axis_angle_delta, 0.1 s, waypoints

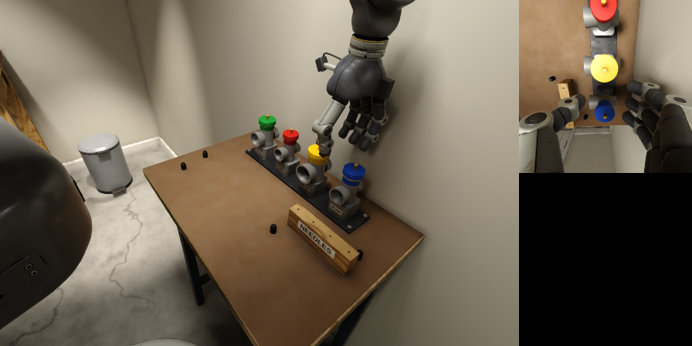R 617 -148 179, 3 3 -100, 94 -35 2, 66, tips 0 -45 175, 30 43 178, 0 44 178, -30 43 178. Camera 118 -279 458, 65 45 -61, 58 -81 3

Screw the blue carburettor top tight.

position: -0.7 -2.2 0.0; rotation: 0.00 0.00 1.00 25.5; thumb: 0.0 0.0 0.0; index: 0.0 0.0 0.0; middle: 0.0 0.0 0.0; ring: 0.0 -0.1 -0.1
